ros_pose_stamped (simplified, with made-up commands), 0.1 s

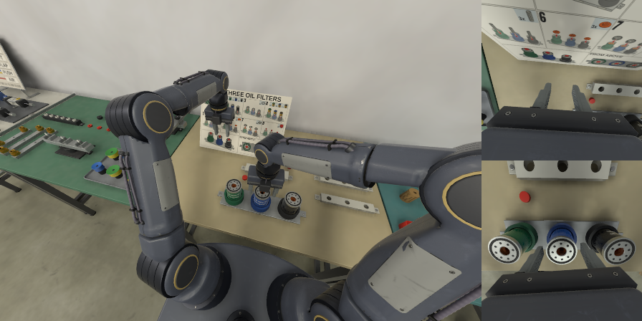R 346 16 99, 0 0 -100, 10 -100 0, 74. L 561 241 152, 0 0 -100, 0 -100 0, 42. Base. Camera 47 20 621, 62 16 -77, 25 -97 0
right_pose: {position: {x: 0.3457, y: 0.0164, z: 0.0993}, orientation: {x: 0.999, y: 0.049, z: 0.002, w: 0.002}}
right_gripper: {position: 0.0738}
left_pose: {position: {x: 0.5608, y: 0.2409, z: 0.1518}, orientation: {x: 1.000, y: 0.000, z: 0.000, w: 0.001}}
left_gripper: {position: 0.0415}
base: {forward: 0.0000, left: 0.0000, turn_left: 0.000}

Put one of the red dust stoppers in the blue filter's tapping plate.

right_pose: {position: {x: 0.3448, y: 0.0166, z: 0.0996}, orientation: {x: 0.999, y: 0.049, z: 0.001, w: 0.002}}
left_pose: {position: {x: 0.5607, y: 0.2409, z: 0.1517}, orientation: {x: 1.000, y: 0.000, z: 0.000, w: 0.001}}
base: {forward: 0.0001, left: 0.0001, turn_left: 0.000}
